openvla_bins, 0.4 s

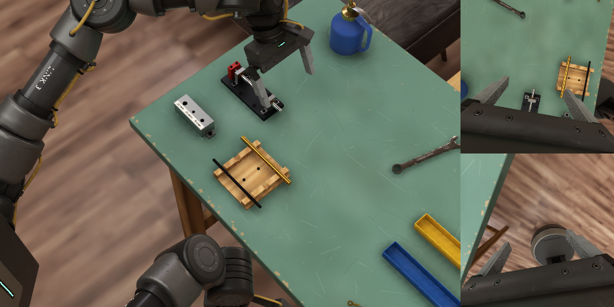R 6 293 1195, 4 52 86, -8 86 -51, 110. L 114 -138 1347, 30 71 63, -76 58 -29, 110. Camera 1231, -4 -52 -86

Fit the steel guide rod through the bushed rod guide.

done
